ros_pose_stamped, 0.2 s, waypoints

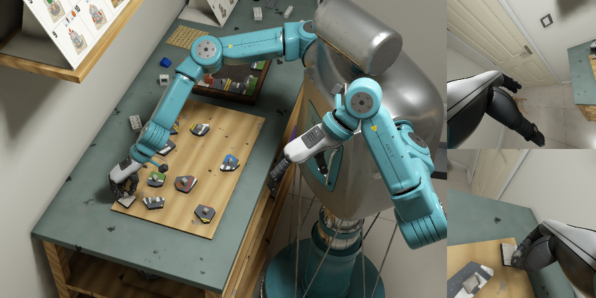R 658 -191 38, 0 0 -100, 100 -4 0, 5, tips 15 33 124, 15 61 125, 6 44 74. L 388 310 532, 0 0 -100, -100 0 0, 96, tips 15 12 123, 21 -106 124, 4 -106 125. Base. Camera 865 1055 1509, -27 -64 -72, -93 37 2
right_pose: {position: {x: 0.6577, y: -0.1907, z: 0.0379}, orientation: {x: -0.721, y: -0.693, z: 0.000, w: 0.001}}
right_gripper: {position: 0.0050}
right_thumb: {thumb_x: 0.0151, thumb_y: 0.0327, thumb_z: 0.1244}
right_index: {index_x: 0.0154, index_y: 0.0615, index_z: 0.1252}
right_middle: {middle_x: 0.0064, middle_y: 0.0440, middle_z: 0.0736}
left_pose: {position: {x: 0.3876, y: 0.3104, z: 0.5324}, orientation: {x: 0.707, y: -0.708, z: -0.001, w: 0.001}}
left_gripper: {position: 0.0960}
left_thumb: {thumb_x: 0.0152, thumb_y: 0.0120, thumb_z: 0.1231}
left_index: {index_x: 0.0212, index_y: -0.1057, index_z: 0.1242}
left_middle: {middle_x: 0.0041, middle_y: -0.1062, middle_z: 0.1253}
base: {forward: 0.0000, left: 0.0000, turn_left: 0.000}

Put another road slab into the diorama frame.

right_pose: {position: {x: 0.6582, y: -0.1929, z: 0.0609}, orientation: {x: -0.721, y: -0.693, z: 0.000, w: 0.001}}
right_gripper: {position: 0.0034}
right_thumb: {thumb_x: 0.0152, thumb_y: 0.0335, thumb_z: 0.1247}
right_index: {index_x: 0.0154, index_y: 0.0610, index_z: 0.1255}
right_middle: {middle_x: 0.0064, middle_y: 0.0439, middle_z: 0.0725}
left_pose: {position: {x: 0.3875, y: 0.3104, z: 0.5325}, orientation: {x: 0.707, y: -0.707, z: -0.001, w: 0.001}}
